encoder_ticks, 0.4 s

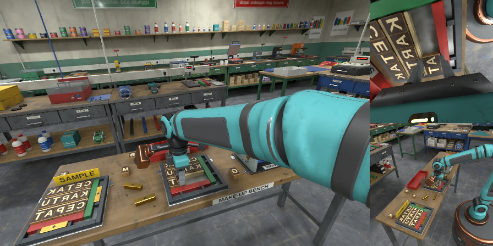R joints -5 -11 121 0 70 -76, 520 37 42, 0 0 -100, -99 16 0, 41. Camera 71 209 498, 82 -37 -43, -43 -90 -5
1997,1920,3427,2050,2845,1182,41

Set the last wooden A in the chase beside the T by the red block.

1995,1920,3428,2050,2844,1180,33
